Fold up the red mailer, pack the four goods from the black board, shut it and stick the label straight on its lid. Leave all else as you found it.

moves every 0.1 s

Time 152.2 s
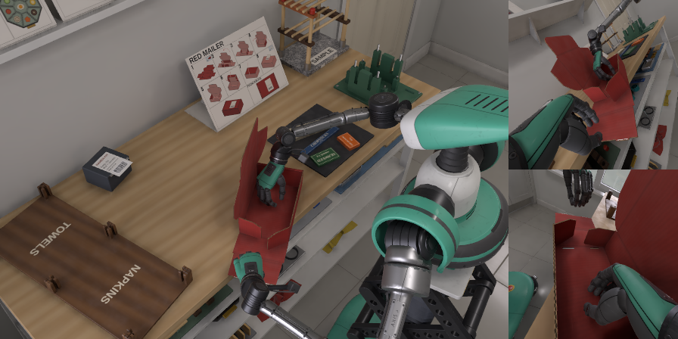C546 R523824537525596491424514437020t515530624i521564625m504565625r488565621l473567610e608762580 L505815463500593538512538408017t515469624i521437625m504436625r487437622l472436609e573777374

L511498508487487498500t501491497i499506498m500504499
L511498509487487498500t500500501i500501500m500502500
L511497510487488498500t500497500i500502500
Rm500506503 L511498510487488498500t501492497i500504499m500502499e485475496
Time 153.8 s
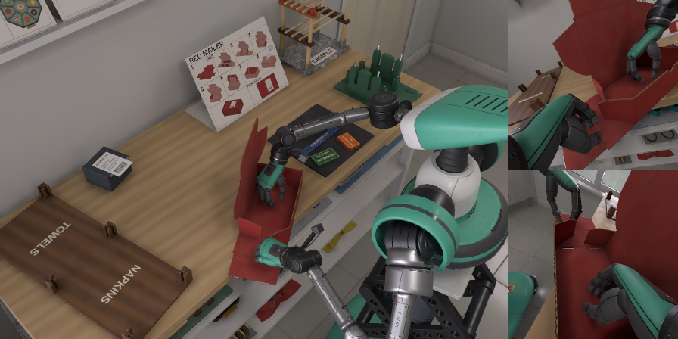C546 R523824537525596491424514436020t515530624i521564625m504564625r487565621l473567610e608762580 L520819482502592539587517453014t515468624i521439626m504439625r487438622l472436609e580784377

L502505516508485496500
Rr499513504 L501505522505490497500
Rm500506503 L500504529502496498500
Rr499512504 L496502533500497498500
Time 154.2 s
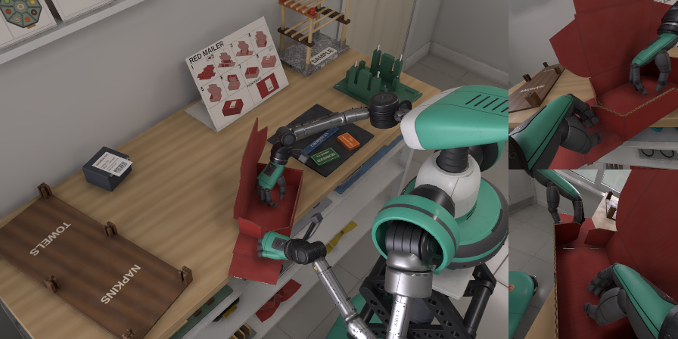C546 R524824537525596491424514436020t515530624i521564625m504564625r487566621l473567610e608762580 L520821492501589545593516466014t515468624i521439626m504439625r487438622l472436609e584796387

L493501535499495497500
L495501533498496495500
L499501529498498492500
L501501523497500491500
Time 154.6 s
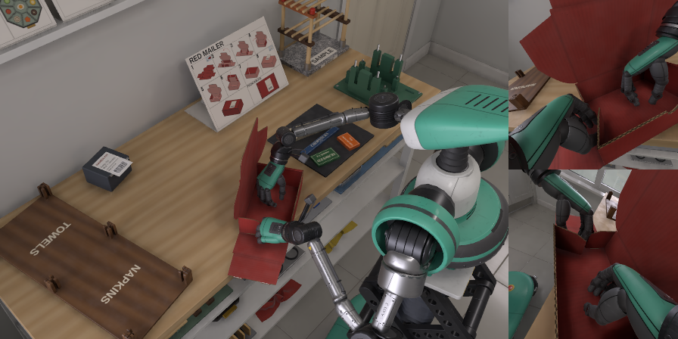C546 R524824537525597491424513436020t515530624i521564625m504565626r487566622l473567610e608762580 L520821504506590543595508470013t514468624i521441625m504439625r487438622l472436609e577805402

L500502518497502490500i500498500
Rm499506502 L500504516497502489500i500497500
Rr499511504 L501504515497502489500
Rm499506502 L506503517496503488500
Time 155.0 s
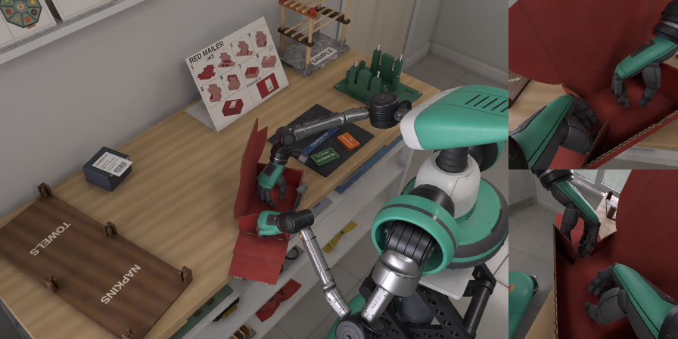C546 R523824537525596491424514436020t515530624i521564625m504564625r487565622l473567610e608762580 L521822511520590538594493467014t514467624i521438625m504439625r487438622l472436609e571807411

L510502518496503488500
L509502513498502492500t502500500
L504501504499501498500i500501500
L495500492501499505500
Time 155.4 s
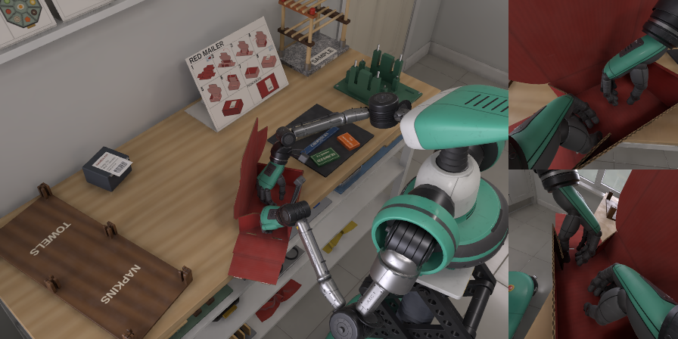C546 R523824537525597491424513436020t515530624i521564625m504564625r487565622l473567610e608762580 L525822514529589535592484465014t516467624i521438625m504439625r487438622l472436609e568808418

L487499482503497511500
L488499479504496512500
L494499482503496511500
Rr499512503 L496499484503496510500t499501500
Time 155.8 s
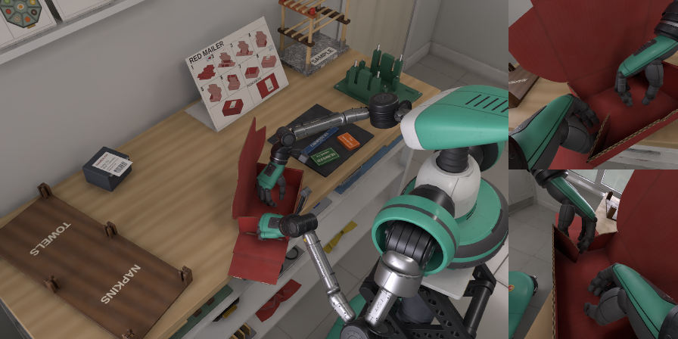C546 R523824537525597491424513436020t515530624i521564625m504564625r487565622l473567610e608762580 L521821506512591540595501470013t516467624i521440625m504439625r487438622l472436609e573807408

L497499483503497510500t499501500
L498498476503502510500t499501501i500499500e515485465
L499495471503508510500t499504501i500496500m500496500r500497500l500497500e510475455
Rr500512504 L497494473499513508500t500509500i500491500m500491500r500491500l500491500
